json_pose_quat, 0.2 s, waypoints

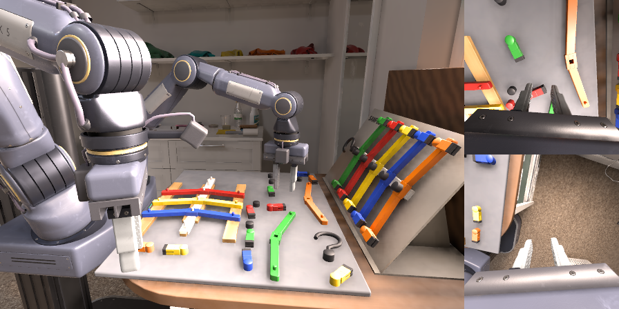R 381 -429 984, 0 0 -100, 34 -94 0, 34. L 599 19 894, 0 0 -100, 94 -34 0, 34. Base. Camera 544 -708 1190, -12 95 -27, 99 12 -2
{"right": {"position": [0.381, -0.429, 0.984], "rotation": [0.000, -0.985, -0.172, 0.000], "gripper": 0.034}, "left": {"position": [0.599, 0.019, 0.894], "rotation": [0.002, -0.818, -0.576, 0.001], "gripper": 0.034}, "base": [0.000, 0.000, 0.000]}

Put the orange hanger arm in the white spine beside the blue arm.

{"left": {"position": [0.643, 0.035, 0.892], "rotation": [0.000, -0.752, -0.659, -0.003]}}
